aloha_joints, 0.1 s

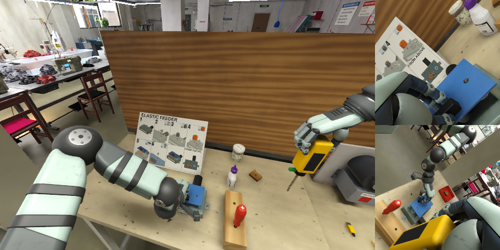R joints 158 33 13 78 -17 -84 -75, 472 -253 404, 0 0 -100, -4 100 0, 35, tips 14 10 105, 20 57 105, 5 58 105, -9 58 102. L joints 113 20 54 126 61 44 9, 472 84 95, 16 -4 -99, -99 5 -16, 9, tips 13 -27 105, 21 -47 106, 5 -49 105, -8 -36 47. Torso joints 782. Base. Camera 143 14 673, 81 14 -56, 17 -99 0
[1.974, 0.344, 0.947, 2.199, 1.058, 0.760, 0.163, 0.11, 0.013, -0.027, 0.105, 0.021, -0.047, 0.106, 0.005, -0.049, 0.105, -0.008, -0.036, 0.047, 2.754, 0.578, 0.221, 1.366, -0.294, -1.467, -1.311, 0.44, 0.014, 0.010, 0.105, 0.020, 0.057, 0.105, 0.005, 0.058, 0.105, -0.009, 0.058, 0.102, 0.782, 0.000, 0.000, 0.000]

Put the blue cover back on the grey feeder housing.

[1.961, 0.342, 0.939, 2.192, 1.048, 0.774, 0.157, 0.00, 0.015, -0.039, 0.101, 0.018, -0.040, 0.103, 0.005, -0.043, 0.103, -0.008, -0.036, 0.047, 2.755, 0.578, 0.222, 1.365, -0.294, -1.469, -1.310, 0.25, 0.017, 0.056, 0.088, 0.017, 0.033, 0.094, 0.005, 0.044, 0.099, -0.009, 0.053, 0.101, 0.782, 0.000, 0.000, 0.000]
